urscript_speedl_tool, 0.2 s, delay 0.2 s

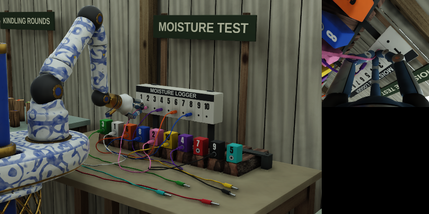R -92 388 2084, 59 32 74, 5 -93 36, 5, tips 0 -10 147, 10 5 146, -9 5 146. Base. Camera 1364, 0 18 98, 100 -1 0

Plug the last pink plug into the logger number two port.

speedl(in_tool([-0.007, 0.016, 0.055, 0.00, 0.00, 0.00]), a=5)
rq_move(255)
set_thumb([0.000, 0.021, -0.011])
set_index([-0.026, -0.017, -0.019])
set_middle([0.027, -0.018, -0.021])
set_base([0.000, 0.000, 0.00])
